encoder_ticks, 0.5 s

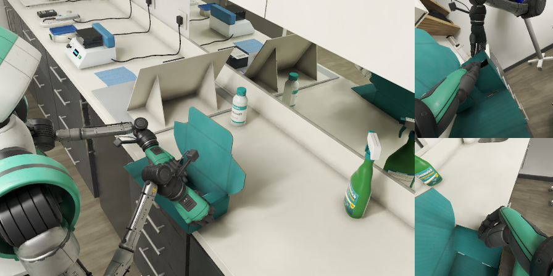R joints 13 12 -30 118 -16 -98 126, 484 -121 86, 61 37 -70, 16 -93 -34, 0, tips 20 42 122, 21 54 124, 4 57 124, -13 59 121, -26 57 110. L joints 26 30 -27 76 101 -74 -78, 454 100 5, -5 -47 -88, -11 88 -46, 26, tips 47 -107 73, 27 -143 97, 4 -153 102, -18 -145 97, -40 -123 85. Torso joints 361. Base. Camera -33 -843 956, 47 67 -58, 84 -54 5
2192,2181,1712,3388,1860,937,3484,0,20,42,122,21,54,124,4,57,124,-13,59,121,-26,57,110,2345,2388,1739,2916,3194,1209,1159,26,47,-107,73,27,-143,97,4,-153,102,-18,-145,97,-40,-123,85,361,0,0,2048

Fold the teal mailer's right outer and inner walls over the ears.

2188,2178,1709,3358,1860,955,3491,0,15,42,122,21,56,124,5,58,124,-13,58,122,-28,57,109,2340,2382,1735,2898,3187,1212,1138,31,53,-102,78,26,-143,97,4,-153,102,-18,-145,97,-40,-121,86,360,0,0,2048
